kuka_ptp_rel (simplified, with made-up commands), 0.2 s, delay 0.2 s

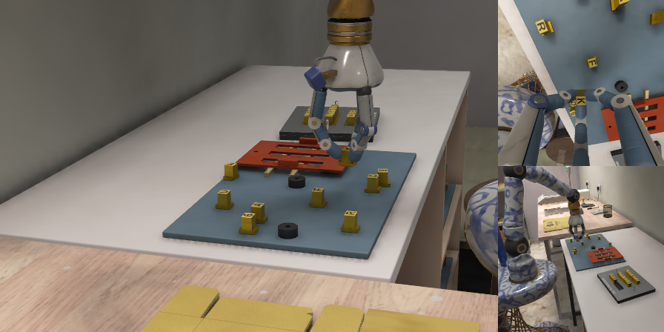R joints -31 7 -6 119 1 54 71, 385 160 81, 0 1 -100, 69 -73 -1, 12, tips 0 -15 146, 13 7 145, -11 6 144. Torso joints 461. Base. Camera 165 1185 395, 32 -90 -31, -94 -33 -3

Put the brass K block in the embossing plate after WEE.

PTP_REL {A1 5.83, A2 0.03, A3 -3.59, A4 0.11, A5 0.48, A6 -0.16, A7 -12.59}
GRIP(0.0)
